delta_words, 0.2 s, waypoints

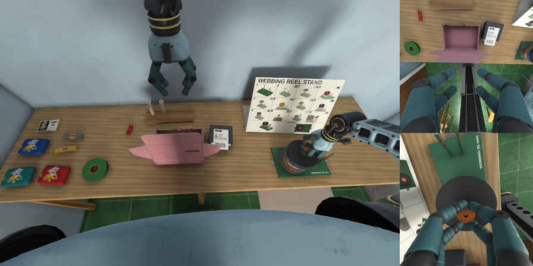R 471 653 286, 0 100 1, -16 1 -99, 0, tips 21 -5 130, 19 9 130, -19 8 131, -19 -10 130. L -66 309 317, 1 99 -12, 100 0 6, 36, tips 18 26 131, 19 -26 131, -19 -26 131, -19 26 131. Base. Camera 1605, 0 87 50, 100 0 0

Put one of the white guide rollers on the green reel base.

R right 1 away 1 cw 23t498516491i500480489m500476486r500521488 L right 1 tipaway 0 open 1t500500500i500500500m500499500r500501500 B500500500
